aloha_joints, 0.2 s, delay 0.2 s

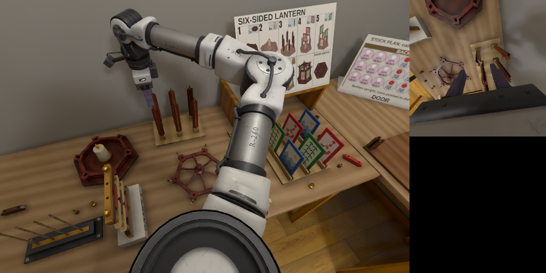R joints 26 100 -86 91 -80 94 -40, 754 189 249, 0 0 -100, 96 26 0, 55. Torso joints 675. Base. Head 0 52. Camera 245 0 680, 62 0 -79, 0 -100 0
[0.450, 1.753, -1.504, 1.583, -1.393, 1.637, -0.691, 0.50, 0.675, 0.000, 0.000, 0.000, 0.001, 0.908]

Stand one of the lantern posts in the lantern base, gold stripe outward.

[0.460, 1.735, -1.517, 1.584, -1.405, 1.622, -0.703, 0.50, 0.675, 0.000, 0.000, 0.000, 0.000, 0.906]
